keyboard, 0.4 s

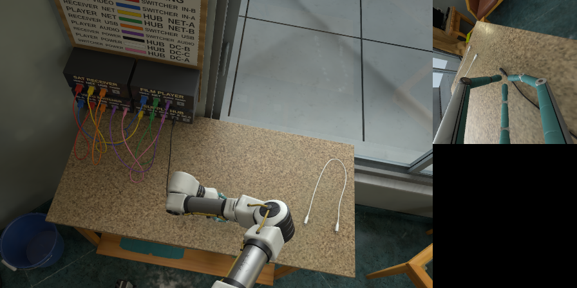R 192 1365 377, 73 67 -14, -66 74 13, 16, tips 0 -15 200, 12 7 200, -12 7 199. Base. Camera 1419, 8 89 44, 100 -8 0

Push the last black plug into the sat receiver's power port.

> f1 s1 x1
